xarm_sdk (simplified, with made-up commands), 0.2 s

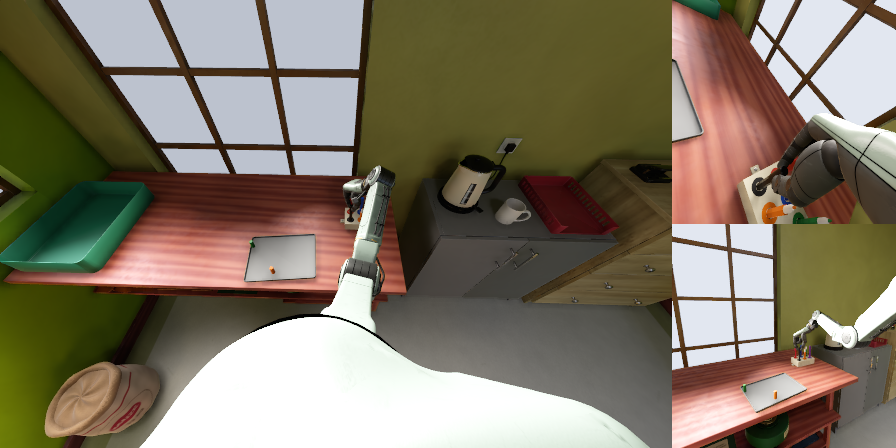R 710 -289 931, -1 0 -100, 97 26 -1, 2, tips 20 41 148, 22 70 150, 8 54 76, -13 52 68. Camera 101 -23 1650, 59 -19 -79, -30 -95 0
arm.set_servo_cartesian([710.4, -288.7, 931.0, -179.5, -0.4, 104.9])
arm.set_gripper_position(13)
arm.move_thumb(19.8, 41.2, 147.8)
arm.move_index(21.6, 69.7, 149.8)
arm.move_middle(8.3, 54.2, 76.2)
arm.move_ring(-13.4, 52.2, 67.7)

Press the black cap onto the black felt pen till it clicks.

arm.set_servo_cartesian([709.4, -288.5, 930.4, -179.3, -0.5, 104.9])
arm.set_gripper_position(0)
arm.move_thumb(20.3, 49.2, 145.8)
arm.move_index(22.6, 61.2, 147.3)
arm.move_middle(8.2, 53.8, 76.4)
arm.move_ring(-13.3, 52.3, 67.7)
